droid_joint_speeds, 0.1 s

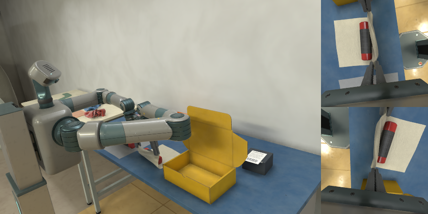R joints 90 47 -91 129 -95 97 -7, 485 -239 95, 5 -14 -99, 100 -3 6, 2. L joints 88 15 -91 113 84 -84 6, 495 -47 80, 5 -11 -99, -100 3 -5, 9. Torso joints 622. Base. Camera -249 -1208 751, 61 73 -31, 74 -66 -11

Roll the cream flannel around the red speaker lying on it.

[-0.05, -0.10, -0.04, -0.24, -0.12, 0.02, -0.09, 1.00, -0.11, 0.13, 0.04, -0.07, -0.16, 0.22, -0.26, 0.97, 0.000, 0.000, 0.000, 0.00]
